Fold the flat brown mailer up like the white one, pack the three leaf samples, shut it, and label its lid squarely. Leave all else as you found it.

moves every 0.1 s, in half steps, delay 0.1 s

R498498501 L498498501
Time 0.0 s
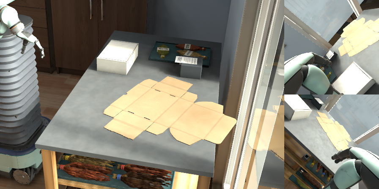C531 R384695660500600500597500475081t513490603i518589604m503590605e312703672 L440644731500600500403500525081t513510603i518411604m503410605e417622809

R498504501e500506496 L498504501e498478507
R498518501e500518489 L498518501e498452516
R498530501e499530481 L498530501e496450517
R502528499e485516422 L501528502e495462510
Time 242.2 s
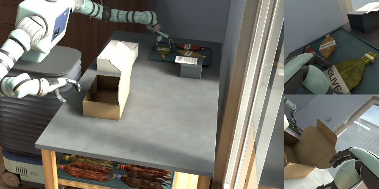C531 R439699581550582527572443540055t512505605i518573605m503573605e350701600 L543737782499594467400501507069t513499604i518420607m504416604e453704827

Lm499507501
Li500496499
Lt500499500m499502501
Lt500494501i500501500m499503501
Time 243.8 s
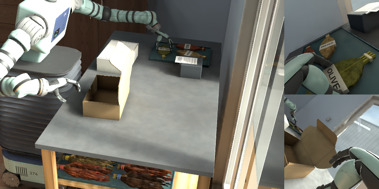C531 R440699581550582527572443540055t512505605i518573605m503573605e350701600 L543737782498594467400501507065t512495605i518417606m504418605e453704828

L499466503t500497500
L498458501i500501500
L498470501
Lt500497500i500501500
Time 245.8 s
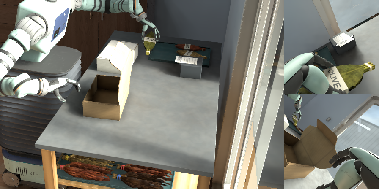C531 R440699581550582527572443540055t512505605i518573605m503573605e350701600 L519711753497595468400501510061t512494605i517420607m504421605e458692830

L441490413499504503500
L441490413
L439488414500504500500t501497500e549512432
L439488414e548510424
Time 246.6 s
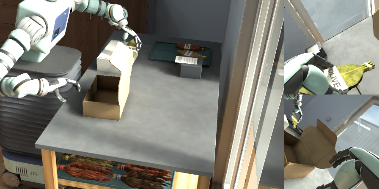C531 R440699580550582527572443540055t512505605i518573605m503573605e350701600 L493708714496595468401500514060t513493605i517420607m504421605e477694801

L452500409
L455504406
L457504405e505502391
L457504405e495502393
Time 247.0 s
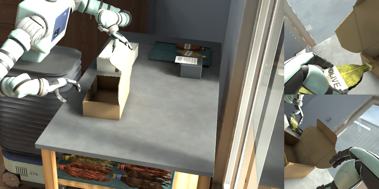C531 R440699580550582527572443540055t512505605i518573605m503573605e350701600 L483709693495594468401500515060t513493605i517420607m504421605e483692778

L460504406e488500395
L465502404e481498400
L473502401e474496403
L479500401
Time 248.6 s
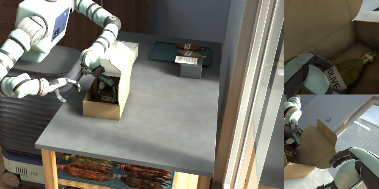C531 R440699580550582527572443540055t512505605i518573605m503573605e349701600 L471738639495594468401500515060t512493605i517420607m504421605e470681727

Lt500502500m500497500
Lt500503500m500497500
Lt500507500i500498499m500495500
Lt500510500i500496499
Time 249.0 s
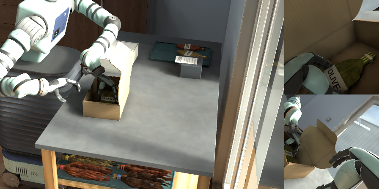C531 R440699580550582527572443540055t512505605i518573605m503573605e349701600 L471738639495594468401500515065t512495605i518418606m504418605e470681727

Lt500509500i500494499
Lt501506499i500495499
Li500497499m500499500
hold
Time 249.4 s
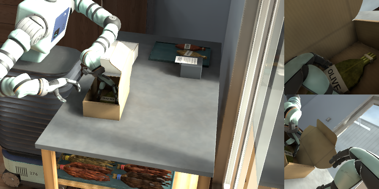C531 R440699580550582527572443540055t512505605i518573605m503573605e349701600 L471738639495594468401500515079t512505605i518413605m503415605e470681727

Lt500501500i500499500
Lt500501500i500501501
Li500503501
hold
Li500501500
L499496503
L500494504
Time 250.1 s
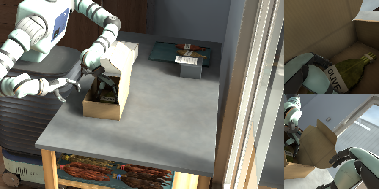C531 R440699580550582527572443540055t512505605i518573605m503573605e349701600 L471738639495594468401500515081t513507604i518414605m503414606e470681727

hold
hold
hold
L498494501
L497484503
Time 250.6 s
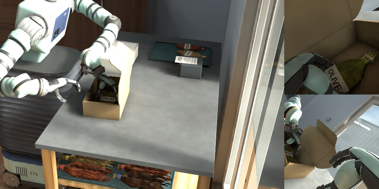C531 R440699580550582527572443540055t512505605i518573605m503573605e350701600 L471738639495595468401500515081t513507604i518414605m503414606e470681728

L498450516
L495414527
L495404538e530444527
L496410546e530442534
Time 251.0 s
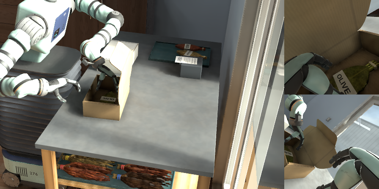C531 R440699580550582527572443540055t512505605i518573605m503573605e350701600 L471725643495594467401500515081t513507604i518414605m503414606e473676730

L501432564498500501500
L504454582
L509472597496500501500
L512484605496500501500
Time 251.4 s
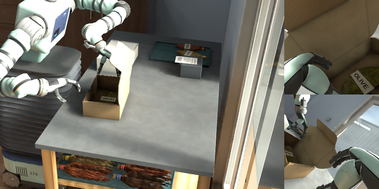C531 R440699580550582527572443540055t512505605i518573605m503573605e350701600 L472712658495594465401501515081t513507604i518414605m503414606e481666741

L517490607497500503500
L523492605
L530492602500500500500
L537490602500500500500
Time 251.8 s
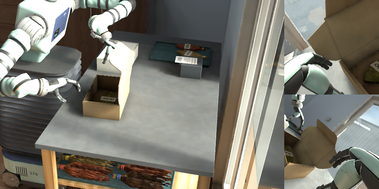C531 R440699581550582527572443540055t512505605i518573605m503573605e350701600 L477710680494593463401500515081t513507604i518414605m503414606e488665764

L541490602
L542492599
L548492591503496501500
L557492583503492501500
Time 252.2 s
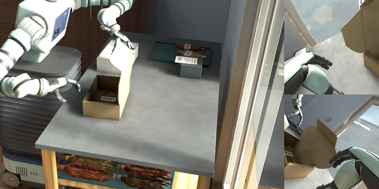C531 R440699581550582527572443540055t512505605i518573605m503573605e350701600 L486709701494593463401500515081t513507604i518414605m503414606e487665790

L570494572504488500500
L582494558504482499500
L588494552504478499500
L590492551506478500500
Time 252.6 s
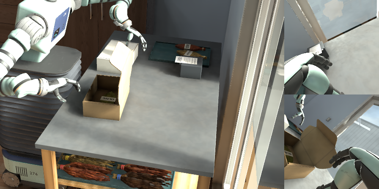C531 R440699581550582527572443540055t512505605i518573605m503573605e350701600 L503708715498593464400499504081t513507604i518414605m503414606e482663806

L592492550506478500500
L589494549504478499500e497490503
L589494549504478499500
L588494550506476498500
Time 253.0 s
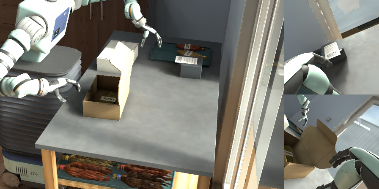C531 R440699581550582527572443540055t512505605i518573605m503573605e350701600 L524707726503595468401499488081t513507604i518414605m503414606e480661810

L578496552504474499500
L566500554501470497500
L553504559501466497500
L544506560499464496500
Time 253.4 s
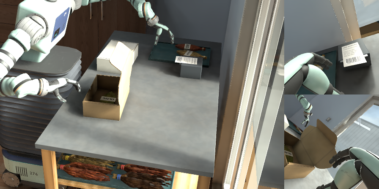C531 R440699580550582527572443540055t512505605i518573605m503573605e350701600 L541707738510595471406500467081t513507604i518414605m503414606e480660810

L542506559497464497500
L542506559497464497500
L540506560499464496500
L539506558499462496500
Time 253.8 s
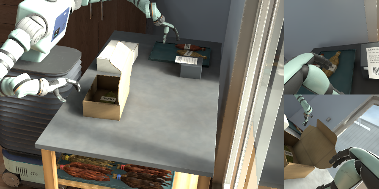C531 R440699581550582527572443540055t512505605i518573605m503573605e350701600 L551709751519595473418500443081t513507604i518414605m503414606e480662810

L541506557499462496500
L541506557499464496500
L540506560499464496500
L540506560497464497500
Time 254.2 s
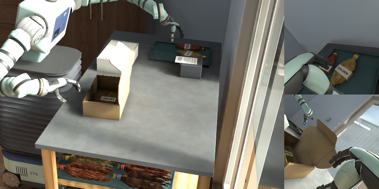C531 R440699581550582527572443540055t512505605i518573605m503573605e350701600 L561711763527594478437500422081t513507604i518414605m503414606e481663808

L542506559497464497500e513504472
L538504554499466496500
L521500533501480497500
L506498510
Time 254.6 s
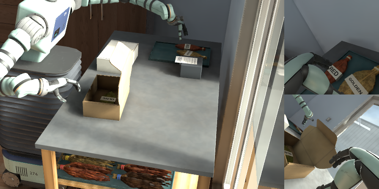C531 R440699581550582527572443540055t512505605i518573605m503573605e350701600 L570713775533593484459500409081t513507604i518414605m503414606e483664803

L499496503499498498500
hold
hold
L516540496
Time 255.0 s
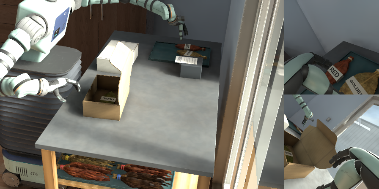C531 R440699581550582527572443540055t512505605i518573605m503573605e349701600 L570713775534593485460500408081t513507604i518414605m503414606e483665802

L531582490
L532592488
L525578488
L520560490
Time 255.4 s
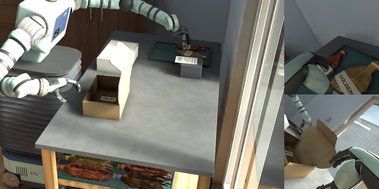C531 R440699580550582527572443540055t512505605i518573605m503573605e350701600 L576729773534593485460499408081t513507604i518414605m503414606e486673794

L515544494
L506524498
L500506500
hold
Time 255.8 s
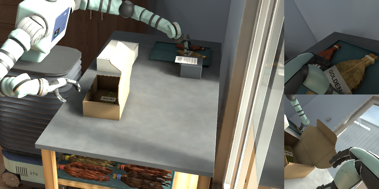C531 R439699580550582527572443540055t512505605i518573605m503573605e349701600 L579737772534593485460500408081t513507604i518414605m504414605e486679784

Lt500497500i500504500m500503500
Lt500495500i500506500m500505500
Lt500495500i500506500m500505500
Lt500495500i500505500m500506500
Lt500495500i500506500m500506500
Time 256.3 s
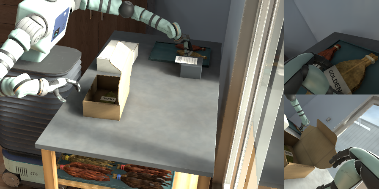C531 R440699581550582527572443540055t512505605i518573605m503573605e350701600 L579737772534593485460500408072t513502604i518421605m504415605e486680783

Lt500495500i500506500m499506501
Lt499500500i500501500m499506501
Lm499506501
hold
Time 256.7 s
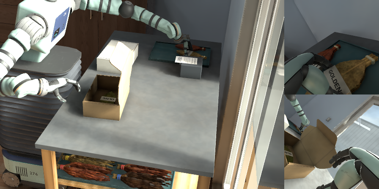C531 R440699581550582527572443540055t512505605i518573605m503573605e350701600 L579737772534593485460500408068t512501604i518423605m504418605e486680783

Lt500499500
Lm499505500
hold
Lm500505500
Lm500505500
Lm500506500
hold
Lm499505500
Lm499505500
Lm499502501
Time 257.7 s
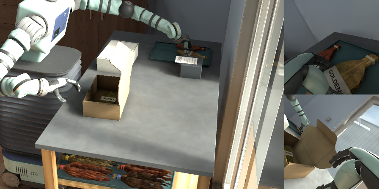C531 R440699580550582527572443540055t512505605i518573605m503573605e350701600 L579737772534593485460500408065t512501604i518423605m504424604e486680783

Lt501494501i500504501
Lt501491501i500506501m500502501
hold
Lt500493500i500505500m500503500
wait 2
L496496501
L496492501t500494500i500505500m499504500
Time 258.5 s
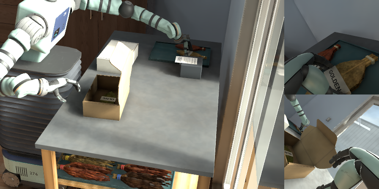C531 R440699581550582527572443540055t512505605i518573605m503573605e350701600 L579737772534593485460500408061t512498604i518425605m504424605e486680783

L498486501
L496476501
L496466501t500493500i500505500m500503500
L496460501
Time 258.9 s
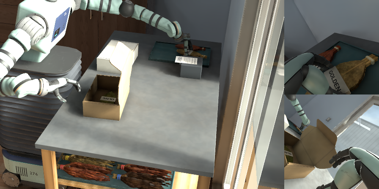C531 R440699580550582527572443540055t512505605i518573605m503573605e349701600 L579735772534593485460500408059t512497604i518426605m503426605e487678785

L497472503
L496488501
hold
hold
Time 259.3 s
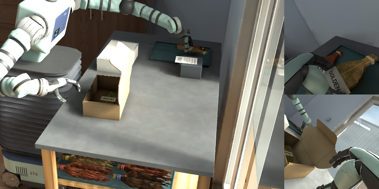C531 R440699581550582527572443540055t512505605i518573605m503573605e349701600 L579730772534593485460500408057t512496604i518427605m503427605e487676787

L476458511t500493500i500506500m500504500e496472540
L453424516500504500500e488450580
L443424507501510502500
L446440488501518502500
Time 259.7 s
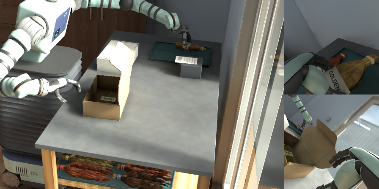C531 R440699580550582527572443540055t512505605i518573605m503573605e350701600 L575722773534593485459500409056t512496604i518428605m503428605e485670796

L450464465501526504500
L453480449501534504500
L453484443501536504500
L453486443503538503500
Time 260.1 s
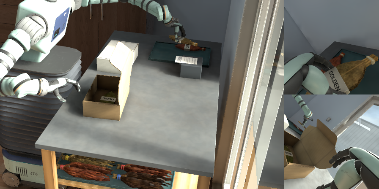C531 R440699581550582527572443540055t512505605i518573605m503573605e350701600 L564713766530593480443501418055t512496604i518428605m503428605e482664806

L453486443503538503500
L452486441501538504500
L452484441501538504500e496488506
L453484443501538504500
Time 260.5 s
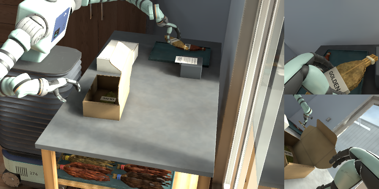C531 R440699581550582527572443540055t512505605i518573605m503573605e350701600 L553711753522594475422501437055t512495604i518429605m503429605e480663809

L454486442501538504500
L454488442501536504500
L448486443501536502500
L440488444501534502500
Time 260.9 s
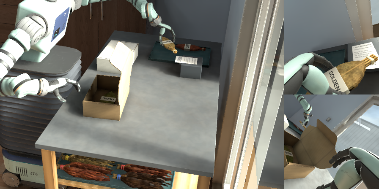C531 R440699581550582527572443540055t512505605i518573605m503573605e350701600 L542708739511595472406500465054t512495604i518429605m503429605e480661810

L429492448498530501500
L417496450496526501500
L409498451494524502500
L405500453494524500500
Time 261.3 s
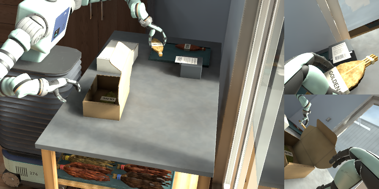C531 R440699580550582527572443540055t512505605i518573605m503573605e350701600 L527707728505595470401500484054t512495604i518429605m503429605e480661810

L403500454494522500500e505500492
L403502454494522502500
L404502451494522502500
L408500450494520500500t501493500i499504500m501502499
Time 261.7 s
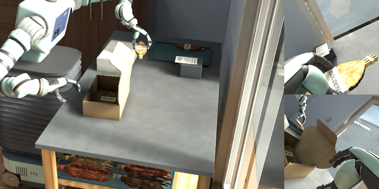C531 R440699581550582527572443540055t512505605i518573605m503573605e350701600 L506708717499594466400500501054t512495604i518429605m503429605e481661808

L417502440496516500500
L428502429498512501500
L442504415
L452506407498502501500
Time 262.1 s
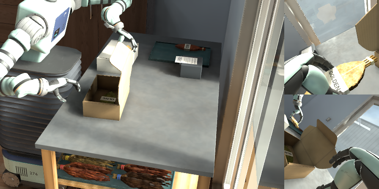C531 R440699581550582527572443540055t512505605i518573605m503573605e350701600 L488708704495593463401501514054t512495604i517429605m504429605e486664795

L455504406498502501500
L457504405
L460504402
L467504401
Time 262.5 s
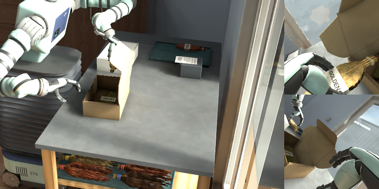C531 R440699580550582527572443540055t512505605i518573605m503573605e350701600 L478710682494593463401500515054t512495604i517429605m504429605e489665769

L472502399
L480500396e469502401
L484502397
L486504402
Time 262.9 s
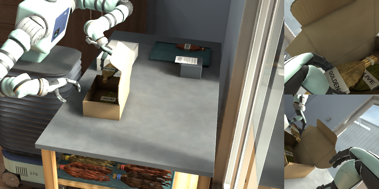C531 R440699580550582527572443540055t512505605i518573605m503573605e349701600 L472712659494593464401499515054t512495604i517429605m504429605e483666746

L491522420
L497542441
L505564468
L511578489
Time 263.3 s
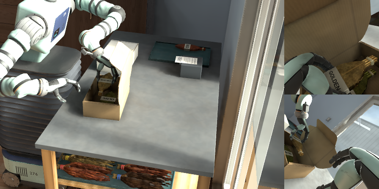C531 R440699580550582527572443540055t512505605i518573605m503573605e349701600 L469718641494593464401499515054t512495604i517429605m504429605e475670731

L511572500
L508556503t500495500i500503500
L503530503t500498500i500501500m500501500e495514498
Lt500501500i500499500m500499500
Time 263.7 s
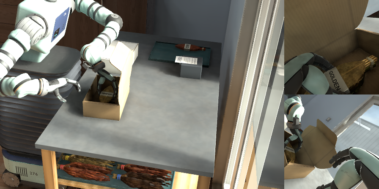C531 R440699581550582527572443540055t512505605i518573605m503573605e349701600 L471733639494593463401500515054t512495604i517429605m504429605e472680730

Lt500501500i500498500m500498500
Lt500502500i500498500m500498500
Lt500502500i500497500m500497500
Lt500506500i500495500m500494500
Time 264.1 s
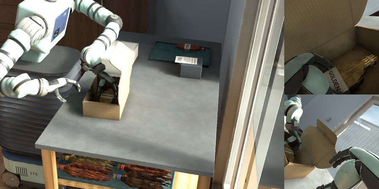C531 R440699580550582527572443540055t512505605i518573605m503573605e349701600 L471735639494593463401500515058t512497604i517427605m504427605e472680729

Lt501510500i500489500m500489500
Li500490500m499489501
hold
hold
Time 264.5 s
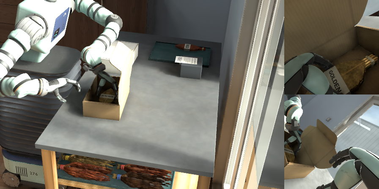C531 R440699580550582527572443540055t512505605i518573605m503573605e350701600 L471735639494593463401500515077t513506604i517416606m504417605e472680729

Lm500499500
hold
L499496503
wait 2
L499494503
L500484504
L498450516
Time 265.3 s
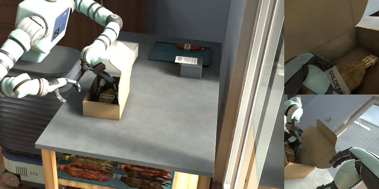C531 R440699580550582527572443540055t512505605i518573605m503573605e350701600 L471734639494593463401500515081t513508604i517414605m504414606e472680730

L494416530
L494408545e529448532
L497420559e533450543
L501444577498500501500e537466563
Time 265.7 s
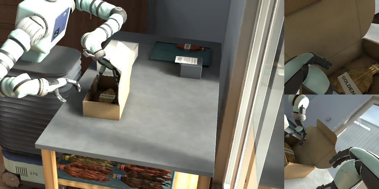C531 R440699580550582527572443540055t512505605i518573605m503573605e349701600 L471718646494593462401500515081t513508604i517414605m504414606e477672735

L506468594496500501500e538482582
L510482603496500501500
L514488608496500501500
L520490608496500501500
